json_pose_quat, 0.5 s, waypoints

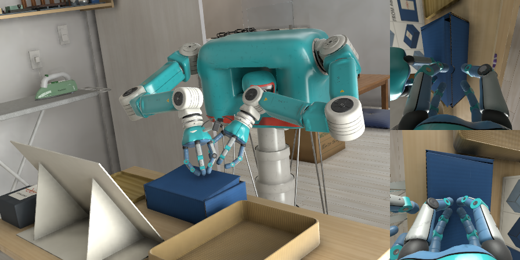R 491 30 106, 30 32 -90, 62 -78 -7, 14, tips 0 -14 124, 13 0 123, 0 14 123, -17 0 124. L 398 31 105, 62 -32 -72, -73 -56 -39, 46, tips 0 25 123, 25 0 124, 0 -35 125, -25 0 123. Base. Camera 1584 817 584, -78 -57 -26, -56 82 -12
{"right": {"position": [0.491, 0.030, 0.106], "rotation": [0.107, -0.923, -0.314, -0.197], "gripper": 0.014, "thumb": [0.000, -0.014, 0.124], "index": [0.013, 0.000, 0.123], "middle": [0.000, 0.014, 0.123], "ring": [-0.017, 0.000, 0.124]}, "left": {"position": [0.398, 0.031, 0.105], "rotation": [0.021, -0.799, 0.468, -0.376], "gripper": 0.046, "thumb": [0.000, 0.025, 0.123], "index": [0.025, 0.000, 0.124], "middle": [0.000, -0.035, 0.125], "ring": [-0.025, 0.000, 0.123]}, "base": [0.000, 0.000, 0.000]}

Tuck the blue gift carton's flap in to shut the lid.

{"right": {"position": [0.481, 0.032, 0.085], "rotation": [0.108, -0.923, -0.313, -0.197], "thumb": [0.000, -0.013, 0.123], "index": [0.014, 0.000, 0.123], "ring": [-0.021, 0.000, 0.125]}, "left": {"position": [0.418, 0.110, 0.143], "rotation": [-0.008, -0.813, 0.477, -0.334], "gripper": 0.036, "thumb": [0.000, 0.026, 0.123], "middle": [0.000, -0.025, 0.124]}}
